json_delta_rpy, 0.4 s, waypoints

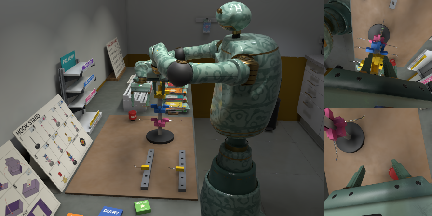R 540 -123 933, 0 43 -90, 100 1 0, 77. L 417 80 1083, 0 -26 -97, 100 -1 0, 30. Base. Camera 327 1412 1549, 5 -92 -38, -100 -6 0

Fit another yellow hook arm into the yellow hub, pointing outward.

{"right": {"position": {"x": 0.0, "y": -0.1, "z": 0.0}}, "left": {"position": {"x": -4.9, "y": 26.9, "z": 30.5}, "rotation": {"roll": 2.0, "pitch": 0.0, "yaw": 7.0}}, "base": {"forward": 0.1, "left": 0.2, "turn_left": 0.0}}
